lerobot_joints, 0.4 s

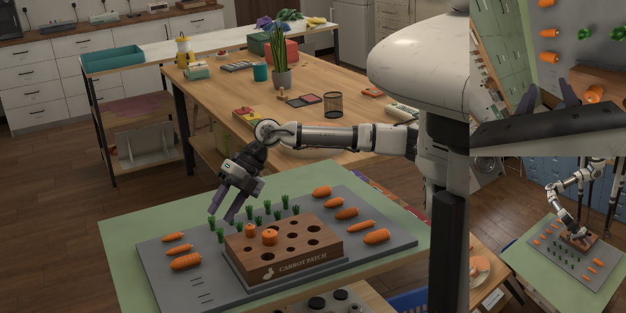R joints 45 79 -85 99 -72 62 44, 763 188 147, 1 69 -72, 4 -72 -69, 44. Torso joints 677. Base. Camera -287 671 784, 82 -42 -39, -50 -86 -12
{"j1.pos": 45.5, "j2.pos": 79.2, "j3.pos": -84.9, "j4.pos": 98.6, "j5.pos": -71.7, "j6.pos": 62.2, "j7.pos": 44.3, "grip.pos": 40, "t1.pos": 676.8, "forward.pos": 0.0, "left.pos": 0.0, "turn_left.pos": 0.0}

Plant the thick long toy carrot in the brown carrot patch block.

{"j1.pos": 37.2, "j2.pos": 81.2, "j3.pos": -84.2, "j4.pos": 96.1, "j5.pos": -81.6, "j6.pos": 63.9, "j7.pos": 0.9, "grip.pos": 41, "t1.pos": 676.8, "forward.pos": 0.0, "left.pos": 0.2, "turn_left.pos": 0.0}
